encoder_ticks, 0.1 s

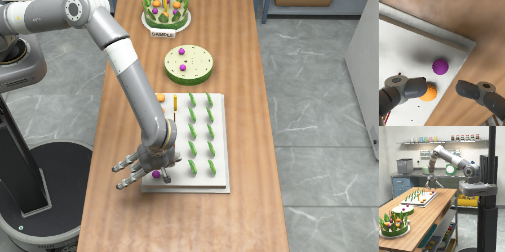R joints 39 60 -36 76 16 81 78, 389 -517 79, -1 21 -98, -100 6 3, 35, tips 0 -31 158, 30 125 157, 0 28 160, -30 123 159. Torso joints 867. Base. Camera 183 -1234 1293, 25 55 -80, 92 -40 1
2488,2728,1637,2908,2224,2975,2936,35,0,-31,158,30,125,157,0,28,160,-30,123,159,867,0,0,2048

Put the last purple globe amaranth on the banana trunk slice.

2489,2734,1638,2907,2229,2969,2937,35,0,-31,158,30,125,157,0,29,160,-30,126,156,867,0,0,2048
